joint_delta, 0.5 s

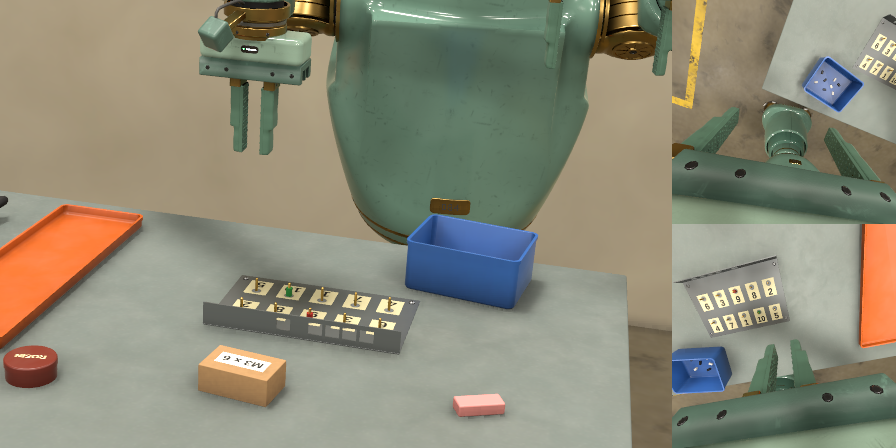R joints 126 40 -103 83 147 -117 90, 573 -252 169, -1 0 -100, -16 -99 0, 18. L joints 139 29 -99 90 164 -123 104, 495 132 268, 0 0 -100, 0 -100 0, 110. Torso joints 225. Camera 1747 -117 522, -94 -3 -35, -5 100 6

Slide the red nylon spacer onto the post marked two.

R382306513222419575456500 L500500500500500500500500
